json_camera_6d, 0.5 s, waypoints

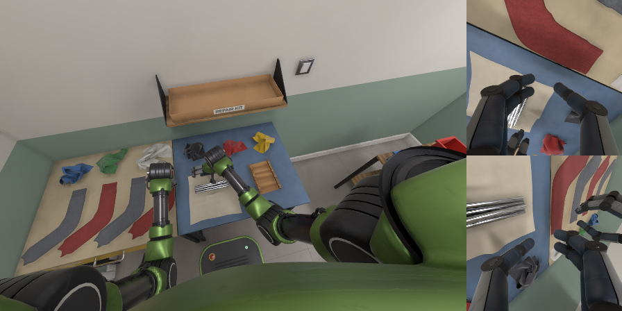R -183 99 891, -70 38 61, -70 -15 -70, 30, tips 0 -24 146, 12 23 147, -12 23 147. L -320 130 875, 0 52 85, -53 -72 44, 29, tips 0 24 145, 12 -23 146, -12 -23 146. Base. Camera 1730, 0 -52 -85
{"right": {"position": [-0.183, 0.099, 0.891], "rotation": [0.169, 0.914, -0.368, -0.696, -0.154, -0.701], "gripper": 0.030, "thumb": [0.000, -0.024, 0.146], "index": [0.012, 0.023, 0.147], "middle": [-0.012, 0.023, 0.147]}, "left": {"position": [-0.320, 0.130, 0.875], "rotation": [-0.846, 0.453, -0.281, -0.533, -0.722, 0.441], "gripper": 0.029, "thumb": [0.000, 0.024, 0.145], "index": [0.012, -0.023, 0.146], "middle": [-0.012, -0.023, 0.146]}, "base": [0.000, 0.000, 0.000]}

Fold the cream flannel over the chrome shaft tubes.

{"right": {"position": [-0.152, 0.089, 0.882], "rotation": [0.694, 0.717, -0.060, -0.466, 0.384, -0.797], "gripper": 0.030, "thumb": [0.000, -0.024, 0.146], "index": [0.012, 0.023, 0.147], "middle": [-0.012, 0.023, 0.147]}, "left": {"position": [-0.282, 0.100, 0.873], "rotation": [-0.916, 0.343, -0.210, -0.402, -0.776, 0.487], "gripper": 0.030, "thumb": [0.000, 0.024, 0.145], "index": [0.012, -0.023, 0.146], "middle": [-0.012, -0.023, 0.146]}, "base": [0.000, 0.000, 0.000]}
